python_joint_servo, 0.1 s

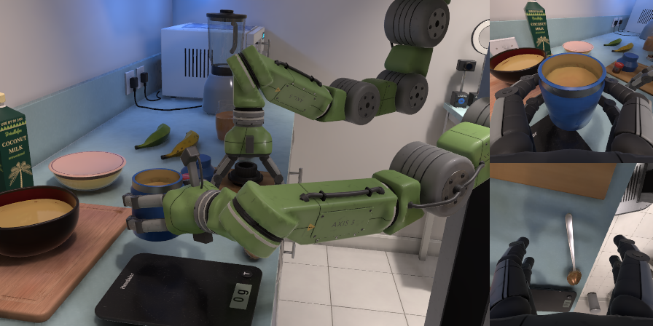R joints -22 8 68 38 62 -142 -90, 538 23 53, 0 13 -99, -99 17 2, 126, tips 19 -73 147, 18 73 147, -18 73 147, -18 -73 147. L joints 17 27 32 37 103 -98 39, 717 140 111, 44 -85 -28, -89 -46 0, 76, tips 19 46 146, 18 -46 146, -18 -47 147, -18 48 147. Torso joints 716. Base. Camera 745 843 437, -22 -91 -34, -97 22 4
right.servo_j([-0.392, 0.136, 1.179, 0.658, 1.087, -2.472, -1.568])
right.gripper.move(0.126)
right.move_thumb(0.019, -0.073, 0.147)
right.move_index(0.018, 0.073, 0.147)
right.move_middle(-0.018, 0.073, 0.147)
right.move_ring(-0.018, -0.073, 0.147)
left.servo_j([0.290, 0.466, 0.563, 0.652, 1.791, -1.708, 0.677])
left.gripper.move(0.076)
left.move_thumb(0.019, 0.046, 0.146)
left.move_index(0.018, -0.046, 0.146)
left.move_middle(-0.018, -0.047, 0.147)
left.move_ring(-0.018, 0.048, 0.147)
torso.move(0.716)
base.move(0.000, 0.000, 0.000)

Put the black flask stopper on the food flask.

right.servo_j([-0.401, 0.113, 1.233, 0.628, 1.079, -2.451, -1.415])
right.gripper.move(0.110)
right.move_thumb(0.019, -0.061, 0.147)
right.move_index(0.018, 0.061, 0.147)
right.move_middle(-0.018, 0.061, 0.147)
right.move_ring(-0.018, -0.061, 0.147)
left.servo_j([0.291, 0.463, 0.567, 0.655, 1.791, -1.711, 0.681])
left.gripper.move(0.061)
left.move_thumb(0.019, 0.015, 0.141)
left.move_index(0.018, 0.002, 0.132)
left.move_middle(-0.018, 0.001, 0.134)
left.move_ring(-0.018, -0.001, 0.134)
